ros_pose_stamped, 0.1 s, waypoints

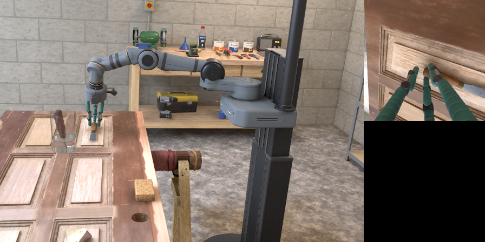R 734 -215 921, 5 -26 -97, -84 51 -18, 33. Base. Camera 682 1789 1625, -18 -93 -32, -98 17 6
pose: {position: {x: 0.7336, y: -0.2150, z: 0.9213}, orientation: {x: 0.478, y: -0.868, z: 0.126, w: 0.040}}
gripper: {position: 0.0326}
base: {forward: 0.0000, left: 0.0000, turn_left: 0.000}

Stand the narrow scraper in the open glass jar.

pose: {position: {x: 0.7238, y: -0.2133, z: 0.9813}, orientation: {x: 0.479, y: -0.868, z: 0.126, w: 0.039}}
gripper: {position: 0.0186}
base: {forward: 0.0000, left: 0.0001, turn_left: -0.001}
